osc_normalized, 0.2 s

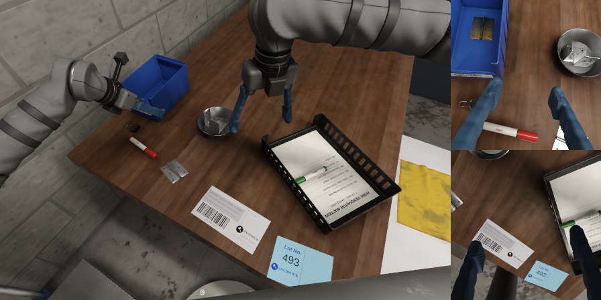R 472 -136 1004, 0 0 -100, 14 -99 0, 124. L 656 167 908, 47 -37 -80, -63 -78 -1, 70. Camera 93 -8 1418, 59 -7 -80, -11 -99 0

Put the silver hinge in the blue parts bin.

[0.000, 0.000, 0.000, 0.000, 0.000, 0.000, -1.00, -0.221, -0.078, -0.087, 0.119, 0.120, -0.109, -0.48]
